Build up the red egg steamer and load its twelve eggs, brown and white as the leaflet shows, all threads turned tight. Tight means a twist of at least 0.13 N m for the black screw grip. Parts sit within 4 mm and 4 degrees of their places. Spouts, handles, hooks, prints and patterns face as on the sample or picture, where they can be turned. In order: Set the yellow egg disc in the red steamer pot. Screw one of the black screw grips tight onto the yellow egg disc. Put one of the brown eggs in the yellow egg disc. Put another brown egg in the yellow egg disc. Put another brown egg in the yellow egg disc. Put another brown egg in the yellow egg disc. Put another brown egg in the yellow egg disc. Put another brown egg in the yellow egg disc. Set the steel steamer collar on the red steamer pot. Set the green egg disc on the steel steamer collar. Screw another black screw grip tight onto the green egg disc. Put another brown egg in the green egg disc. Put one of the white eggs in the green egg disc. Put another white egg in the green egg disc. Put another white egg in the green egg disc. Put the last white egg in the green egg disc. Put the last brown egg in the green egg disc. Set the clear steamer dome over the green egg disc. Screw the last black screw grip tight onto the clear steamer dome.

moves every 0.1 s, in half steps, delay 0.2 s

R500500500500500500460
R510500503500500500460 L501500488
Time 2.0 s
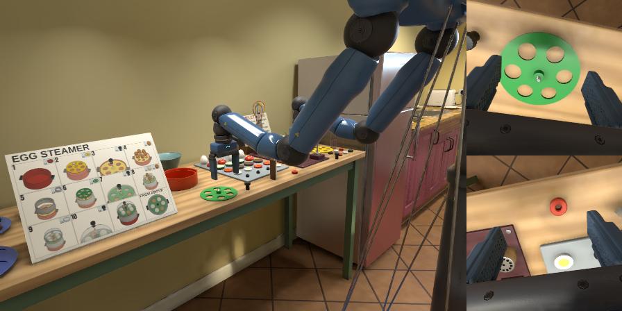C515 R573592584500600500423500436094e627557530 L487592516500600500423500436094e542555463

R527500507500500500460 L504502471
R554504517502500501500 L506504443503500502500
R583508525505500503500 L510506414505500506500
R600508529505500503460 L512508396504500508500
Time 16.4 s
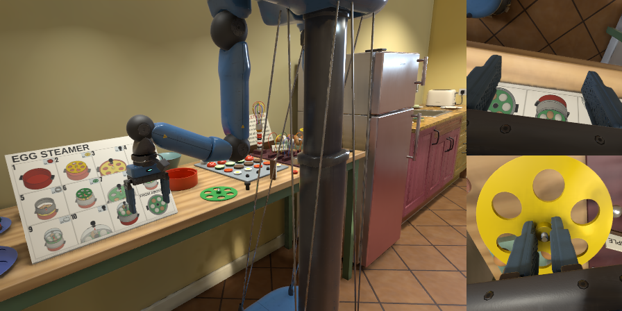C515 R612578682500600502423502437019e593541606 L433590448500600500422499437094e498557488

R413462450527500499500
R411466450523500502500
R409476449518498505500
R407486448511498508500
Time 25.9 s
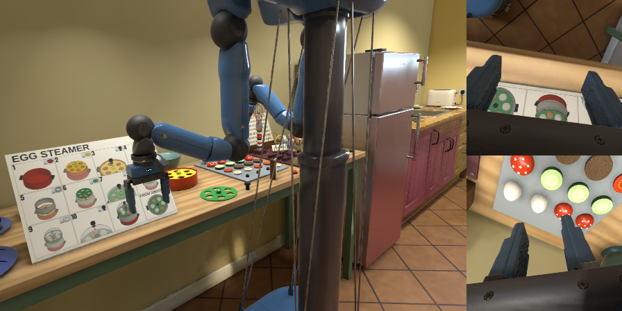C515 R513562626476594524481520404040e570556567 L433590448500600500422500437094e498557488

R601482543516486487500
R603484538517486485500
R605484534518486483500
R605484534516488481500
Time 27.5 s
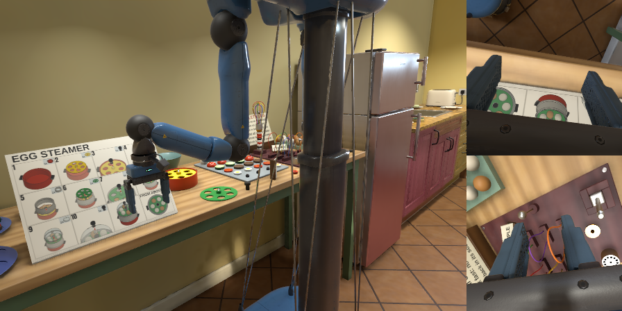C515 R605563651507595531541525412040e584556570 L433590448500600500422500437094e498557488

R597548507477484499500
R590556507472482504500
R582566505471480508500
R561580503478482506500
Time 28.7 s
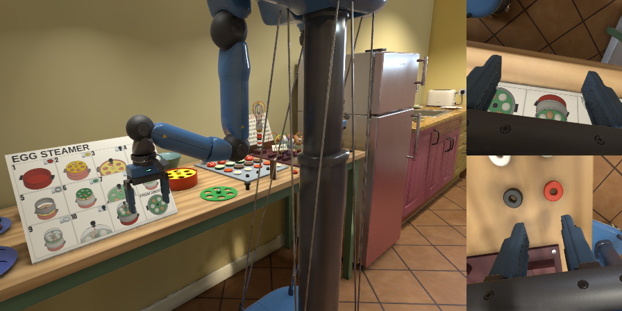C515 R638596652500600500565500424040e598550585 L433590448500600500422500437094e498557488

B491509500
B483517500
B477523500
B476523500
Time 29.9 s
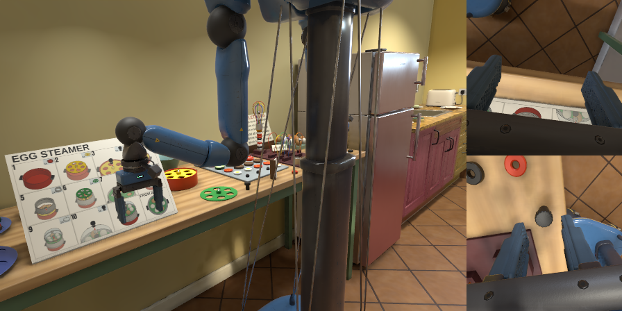C515 R637597637500600500565500424040e597550568 L432590433500600499422499437094e497557472

hold
hold
hold
R500506504
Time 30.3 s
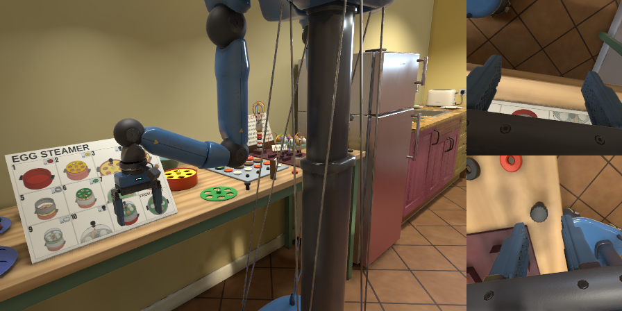C515 R637595635500600500565500424040e596550568 L432591431500600500422500437094e497557471

R499520502
R496536500
R496554500
R497564503
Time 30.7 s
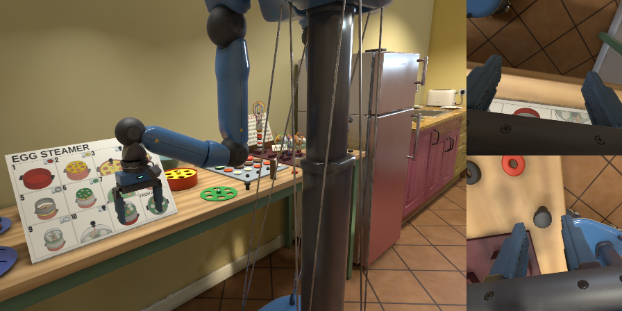C515 R637599637500600500565500424040e596551568 L432590432500600500422499437094e497557471

R498556504
R499536502
R500516500
hold
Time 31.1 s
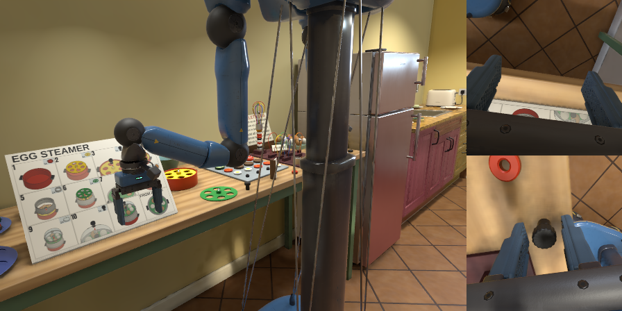C515 R636611637500600500565500424040e596551568 L432590432500600500422500437094e497557471

hold
hold
R500500500
R500502500500500500460
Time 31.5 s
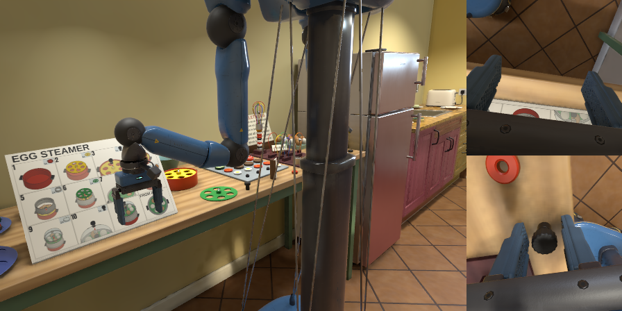C515 R636613637500600500565500424040e596551568 L432590432500600500422500437094e497557471

hold
hold
R500498500
hold
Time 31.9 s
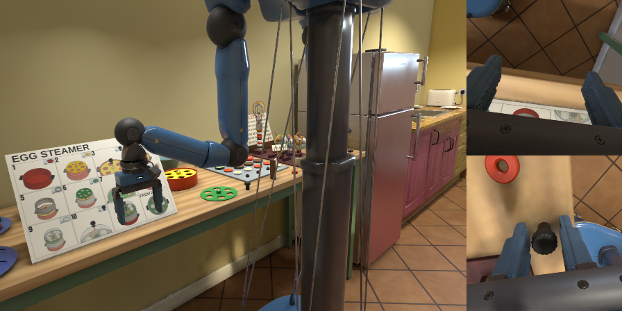C515 R636613637500600500565500424029e596551568 L432590432500600500422500437094e497557471

hold
hold
hold
R502482501
R500460500
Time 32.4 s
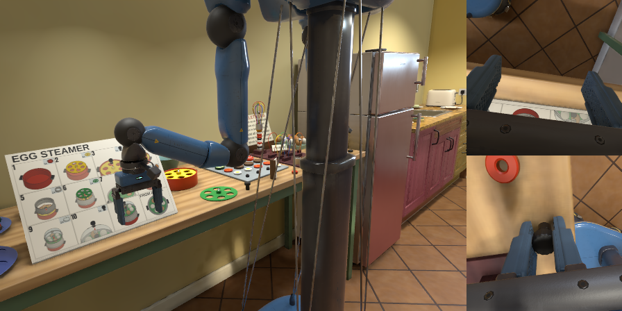C515 R636613637500600500565500424023e596551568 L432590432500600500422500437094e497557471

R500432500
R498410499
R498396499
R496394500500500500500
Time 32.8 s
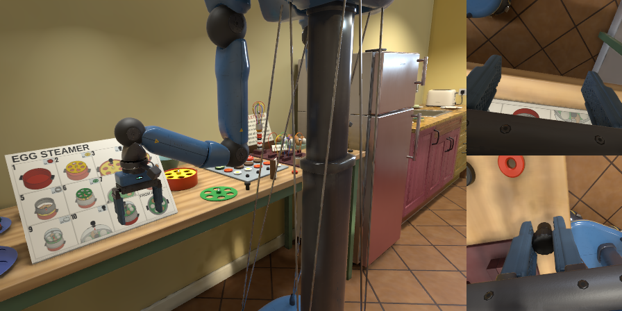C515 R636601637501600500565500424023e596551568 L432590432500600500422500437094e497557471

R480400501514496493500
R460408499525490486500
R432426496525480486500
R413444497522472489500
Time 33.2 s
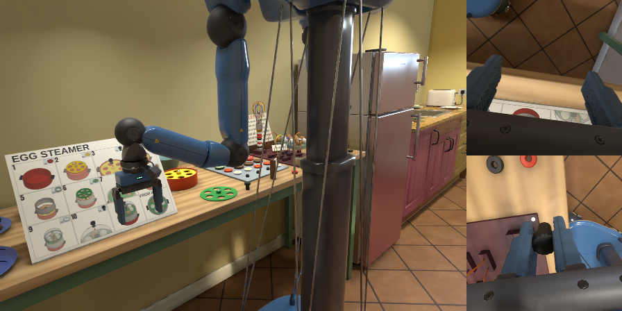C515 R633579637505600508567503426023e596550569 L432590432499600500422499437094e497557471

R399464498516470492500
R393480497510470496500
R392496495504470500500
R392508490502470501500
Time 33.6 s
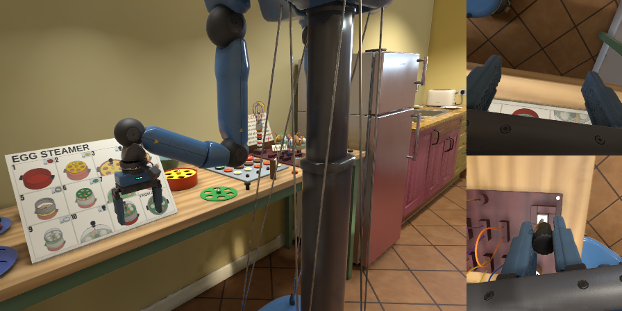C515 R616568636510597523579507439023e587554560 L432590432500600500422500437094e497557471

R391514488499468502500
R389514487497468503500
R390514483495470502500
R392516480495470502500
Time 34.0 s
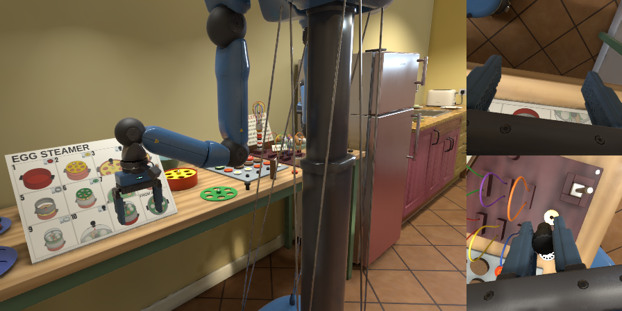C515 R592568634504596527591507459023e581556553 L432590432500600500422499437094e497557471

R391516477495470502500
R391516475495470502500
R393516471495470502500
R393516471495470502500
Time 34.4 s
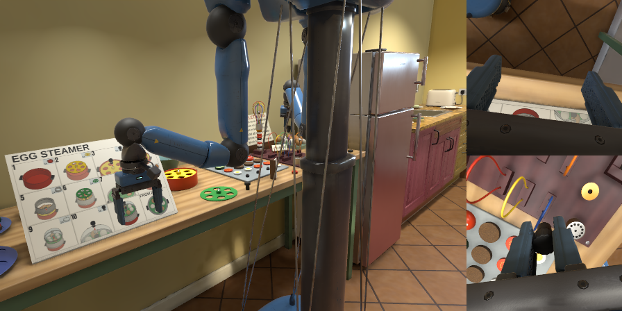C515 R565571629497597523598507483023e578556549 L432590432500600500422500437094e497557471

R393516471494470500500
R394516470494470500500
R394516468494470500500
R395516466492470499500
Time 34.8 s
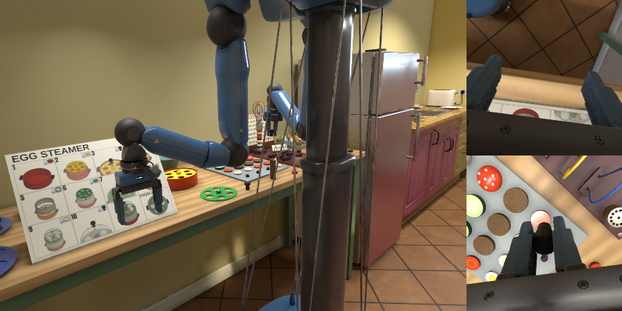C515 R545574624493598519600506503023e575556549 L432590432500600500422500437094e497557471

R397516460493470497500
R401514457494470498500
R402514456493470497500
R401516451493470495500
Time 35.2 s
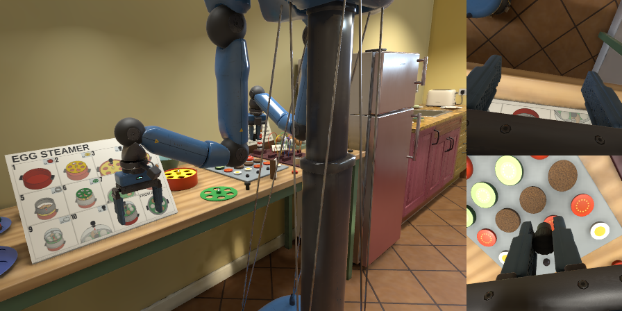C515 R519578615492599512596505528023e570556552 L432590432500600500422500437094e497557471

R401516451494470493500
R403514452492472493500
R406514451490472492500
R406514449491472490500
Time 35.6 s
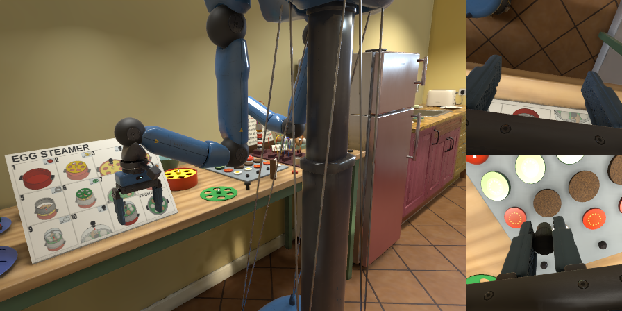C515 R497581605495600505587502548023e560553555 L432590432500600500422500437094e497557471

R407514447496470494500
R409514443498470499500
R413512438499472502500
R414512435499472502500
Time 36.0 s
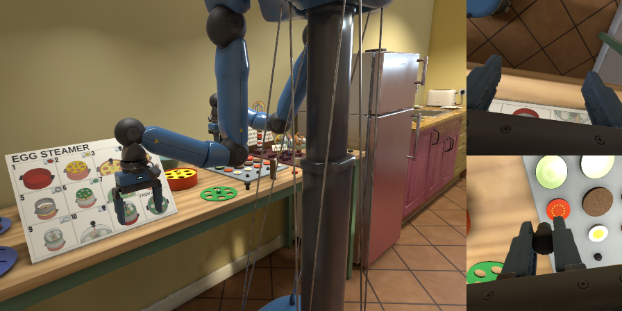C515 R477584593501600500575499567023e546549558 L432590432500600500422500437094e497557471

R415514433500470500500
R417512434500470500500
R416512436499472502500
R414514435499472502500
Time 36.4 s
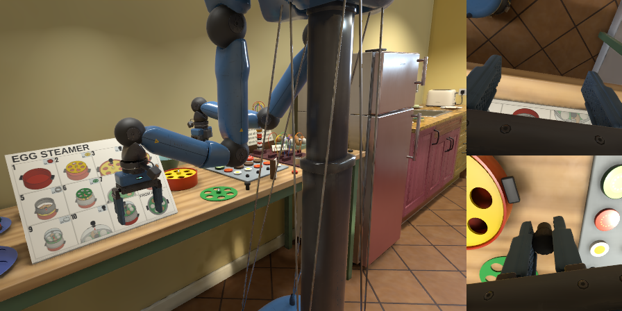C515 R457587579501600500558499582023e533543555 L432590432500600500422500437094e497557471

R418514436499472502500
R425516441499474502500
R446518457499482502500
R469518475499490502500
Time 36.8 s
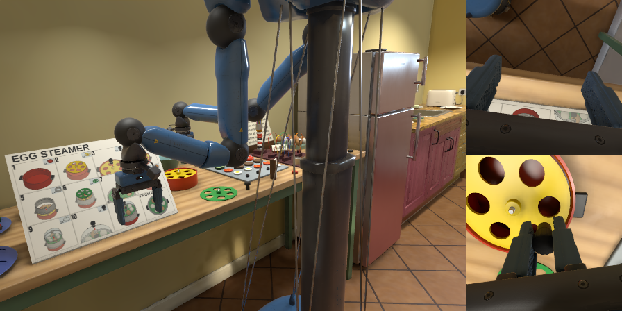C515 R439591564501600500539500592023e519533551 L432590432500600500422500437094e497557471

R487512490
hold
hold
hold
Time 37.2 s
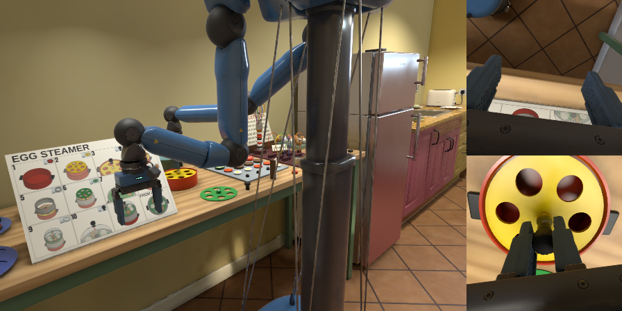C515 R433594559500600500533500595023e511526549 L432590432500600500422500437094e497557471

R500506500500498500500
R498514499
R497516501
R500516500
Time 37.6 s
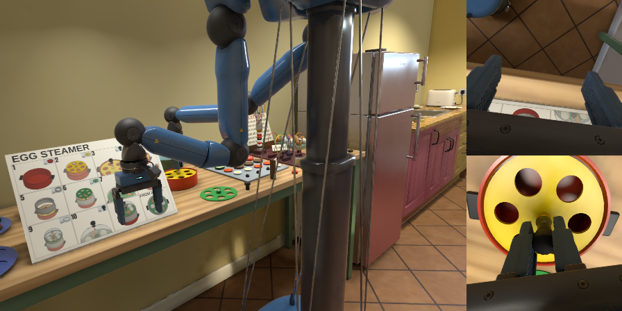C515 R433594559500600500532500595023e511526549 L432590432500600500422500437094e497557471

R502510501
R503506499500500500500
hold
hold
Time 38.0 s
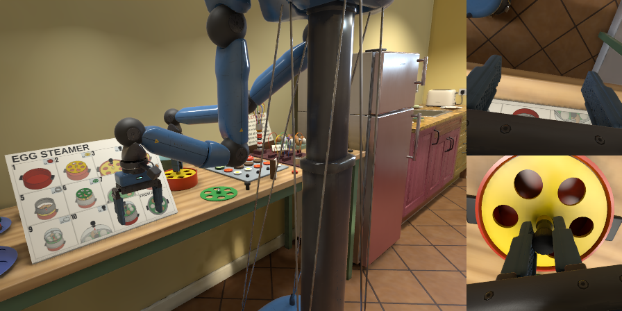C515 R432597559500600500532500595023e510525549 L432590432499600500422500437094e497557471

R502508501500532500500
R504508502500566500500
R504508502500588500500
R504508502500600500500
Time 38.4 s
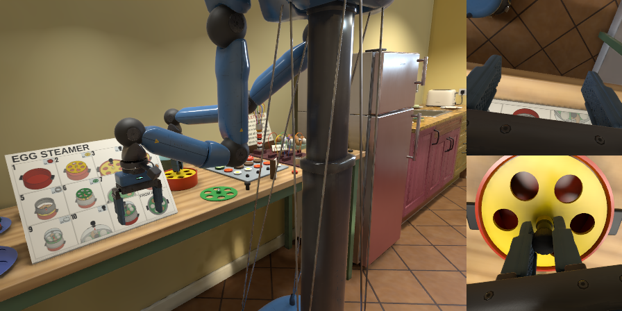C515 R432597559500600500547500588023e510525549 L432590432500600500422500437094e497557471

R504508502500606500500
R504508500500608500500
R504508500500608500500
R504508500500608500500
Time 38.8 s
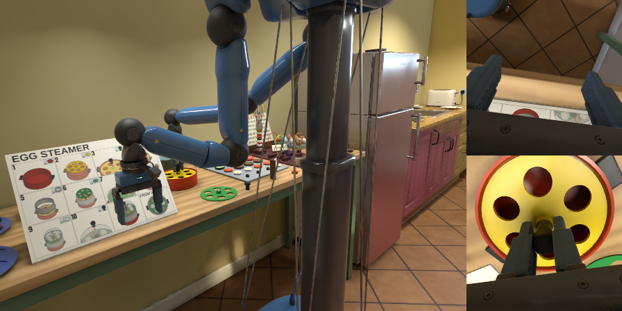C515 R433597560500600500595500531023e511525549 L432590432500600500422500437094e497557471

R504508500500608500500
R504508500500608500500
R504508500500608500500
R504508500500608500500
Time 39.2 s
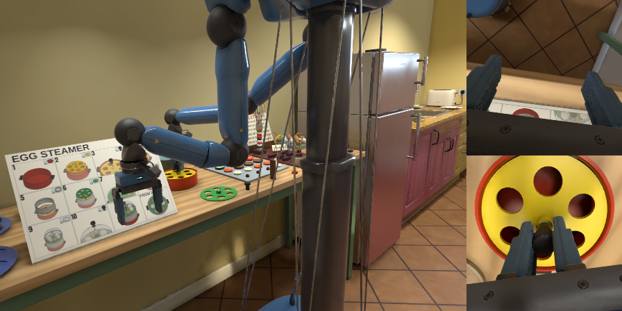C515 R433597559500600500588500452023e511525549 L432590432500600500422500437094e497557471

R504508500500608500500
R503508499500608500500
R503508499500608500500
R503508499500608500500
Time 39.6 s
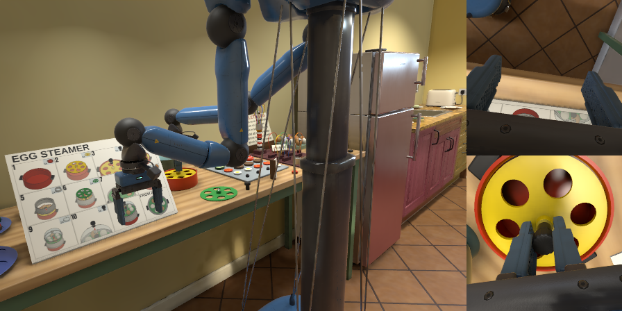C515 R433597559500600500524500403023e511526549 L432590432500600500422500437094e497557471

R503508499500608500500
R503508499500608500500
R502508501500608500500
R502508501500608500500
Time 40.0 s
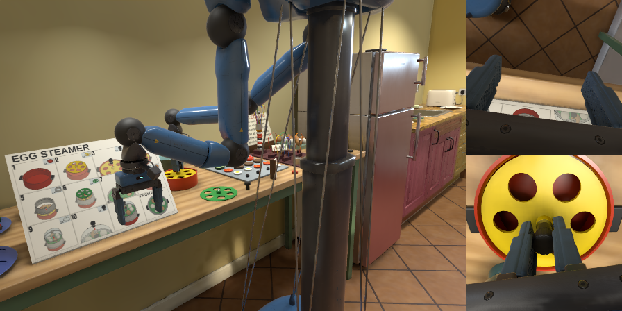C515 R433597559500600500445500416023e511526549 L432590432500600500422500437094e497557471

R502508501500608500500
R502508501500608500500
R502508501500608500500
R502508501500608500500
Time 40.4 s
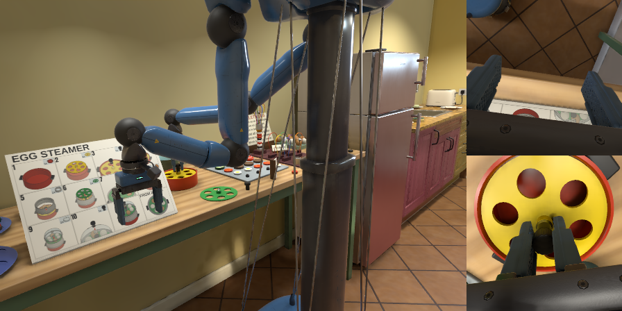C515 R433597559500600500404500473023e511525549 L432590432500600500422500437094e497557471

R502508501500608500500
R501508503500608500500
R501508503500608500500
R501508503500606500500
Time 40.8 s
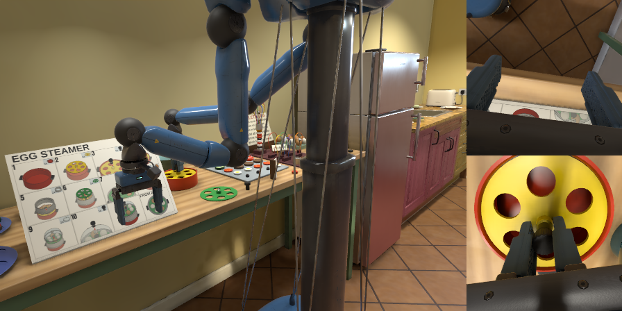C515 R432597559500600500421500561023e511525549 L432590432500600500422500437094e497557471

R501508503500594500500
R501508503500576500500
R501506503500544500500
R499502502500514500510
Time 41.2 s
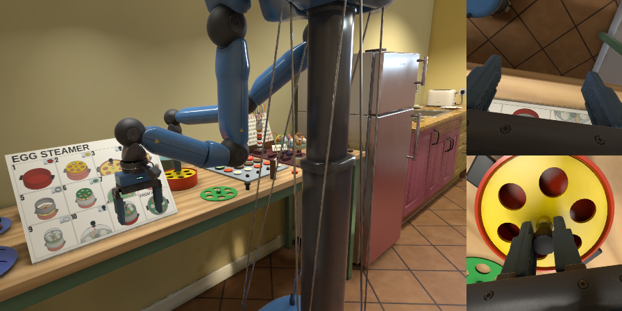C515 R432597559500600500482500598023e510525549 L432590432500600500422500437094e497557471

hold
hold
hold
hold
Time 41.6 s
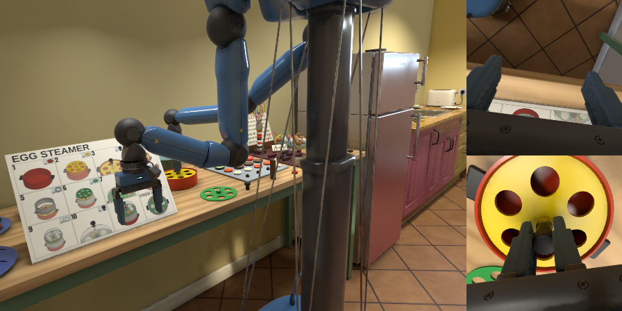C515 R432597559500600500495500600023e510525549 L432590432500600500422500437094e497557471

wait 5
R501498498
hold
hold
R500500500
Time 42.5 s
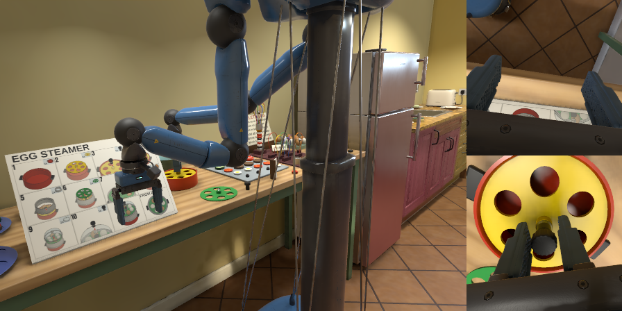C515 R432597559500600500495500600033e510525549 L432590432500600500422500437094e497557471

hold
R500500500500496500500
R500500500500470500500
R500500500500438500500
R500498500500414500500
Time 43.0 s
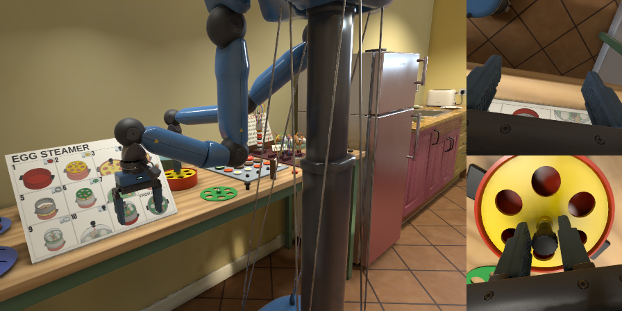C515 R432597559500600500490500599033e510525549 L432590432500600500422500437094e497557471

R500498500500400500500
R500500500500396500500
R502500501500394500500
R500500500500394500500
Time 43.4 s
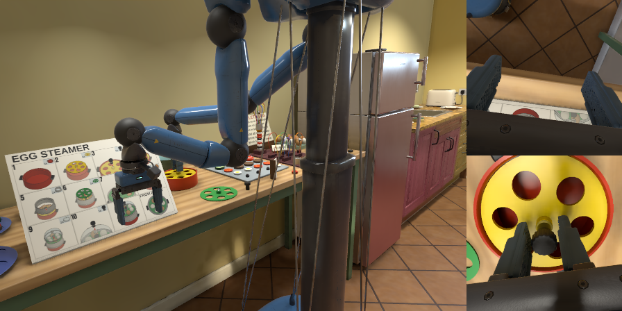C515 R432597559500600500430500571033e510525549 L432590432500600500422500437094e497557471

R500500500500394500500
R500498500500392500500
R503500499500394500500
R501500498500394500500
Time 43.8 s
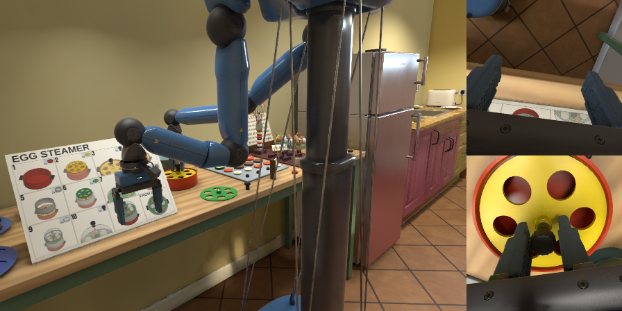C515 R432597559500600500400500497033e510525549 L432590432500600500422500437094e497557471

R500500500500394500500
R500500500501392498500
R500500500501392498500
R500498500500394500500
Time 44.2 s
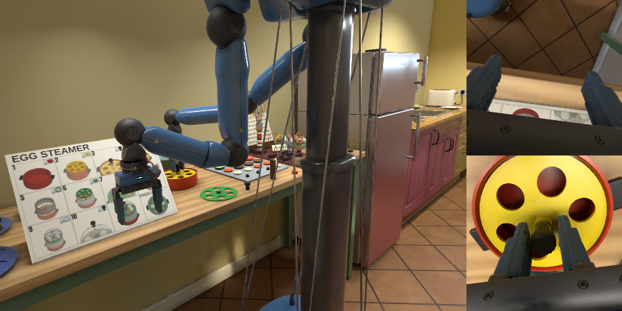C515 R432597559500600500434500425033e511525549 L432590432500600500422500437094e497557471

R502498501500394500500
R502500501500394500500
R500500500500394500500
R500500500500394500500
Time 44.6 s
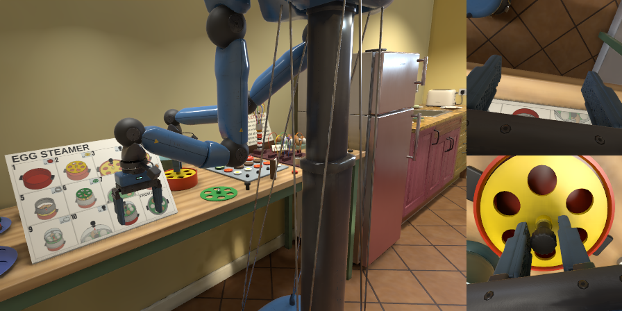C515 R432597559500600500511500401033e511525549 L432590432500600500422500437094e497557471

R500498500500394500500
R500500500500394500500
R500500500500392500500
R500498500500392500500
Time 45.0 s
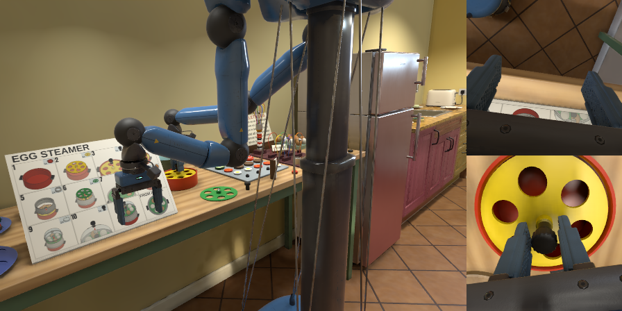C515 R432597559500600500573500432033e511525549 L432590432500600500422500437094e497557471

R500498500500394500500
R500500500500394500500
R500500500500394500500
R500500500500394500500
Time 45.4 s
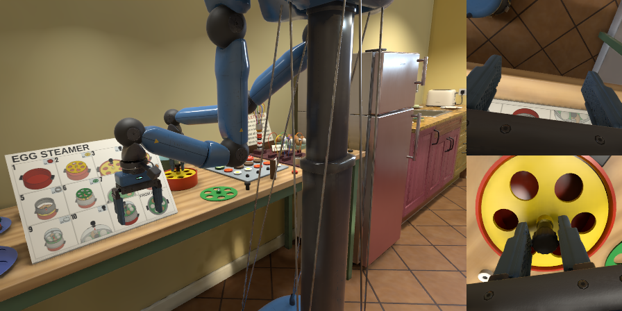C515 R432597559500600500598500518033e510525549 L432590432500600500422500437094e497557471

R500500500500396500500
R500500500500408500500
R501498498500426500467
R503498499500456500500
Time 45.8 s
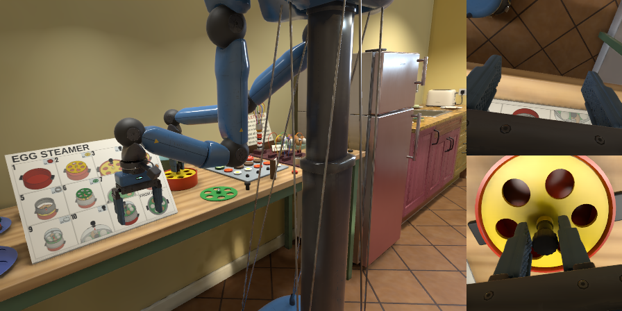C515 R432597559500600500556500583033e510524549 L432590432500600500422500437094e497557471

R502500501
hold
hold
hold
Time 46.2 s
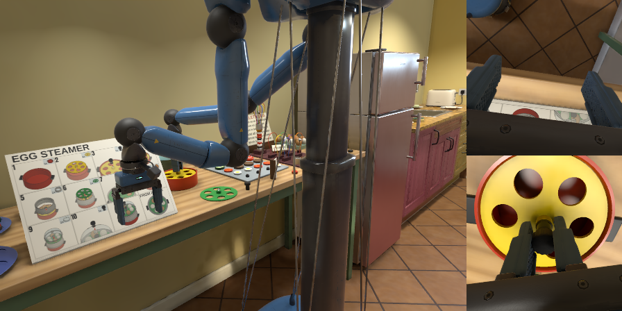C515 R432597559500600500531500595024e510525549 L432590432500600500422500437094e497557471

hold
R500502500
R500506500
hold
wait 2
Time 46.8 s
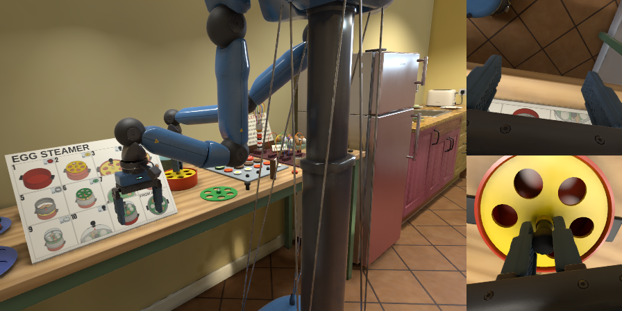C515 R432597559500600500531500595023e510524549 L432590432500600500422500437094e497557471

R500506500500532500500
R500506500500566500500
R500506500500586500500
R503506499500600500500
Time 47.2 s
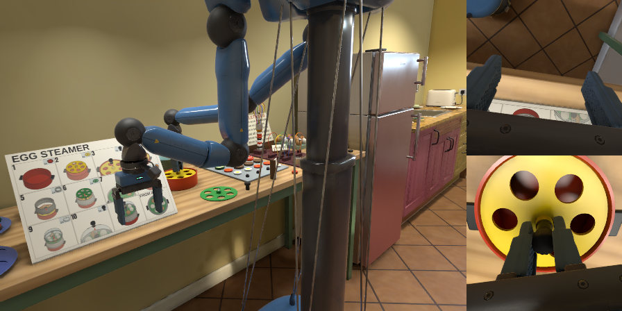C515 R432597559500600500547500588023e510524549 L432590432500600500422500437094e497557471

R503506499500606500500
R501506498500608500500
R500506500500608500500
R502506501500608500500
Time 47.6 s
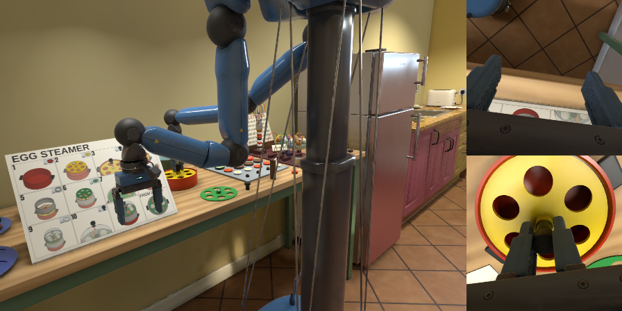C515 R432597559500600500591500542023e510525549 L432590432500600500422500437094e497557471

R502506501500608500500
R503506499500608500500
R503506499500608500500
R503506499500608500500
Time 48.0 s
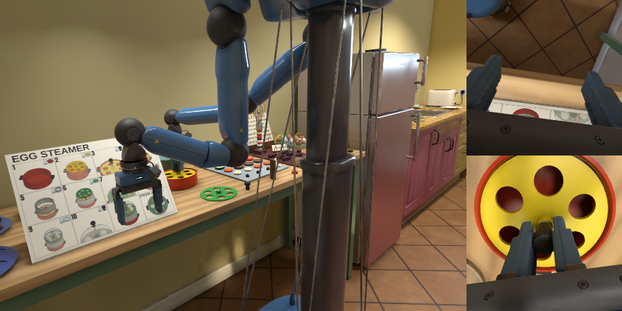C515 R432597559500600500588500452023e510525549 L432590432500600500422500437094e497557471

R503506499500608500500
R503508499501608498500
R503508499501608498500
R503508499500608500500
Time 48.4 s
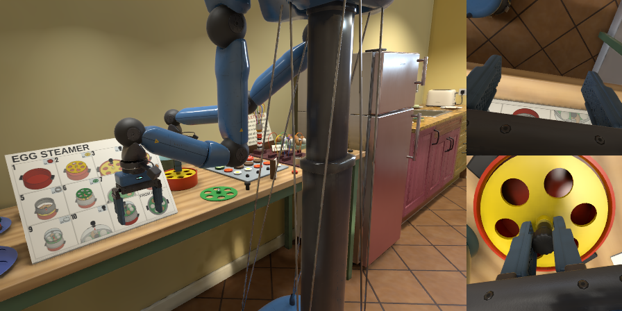C515 R432597559500600500525500403023e511525549 L432590432500600500422500437094e497557471

R503508499500608500500
R503508499500608500500
R503508499500608500500
R503508499500608500500
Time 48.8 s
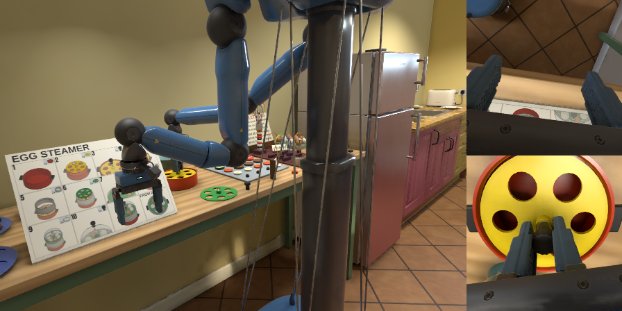C515 R432597559500600500446500416023e511525549 L432590432500600500422500437094e497557471

R503508499500608500500
R503508499500608500500
R503508499500608500500
R503508499500608500500
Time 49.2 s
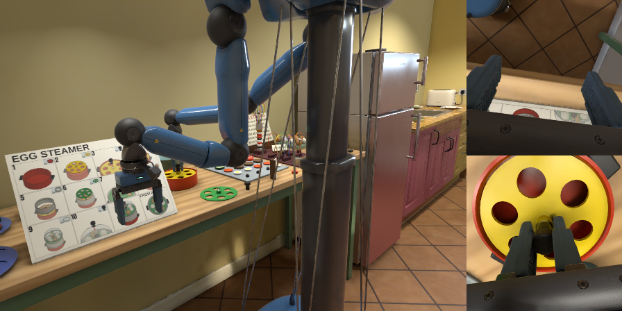C515 R432597559500600500404500473023e511525549 L432590432500600500422500437094e497557471

R503508499500608500500
R503508499500608500500
R503508499500608500500
R503508499500606500500
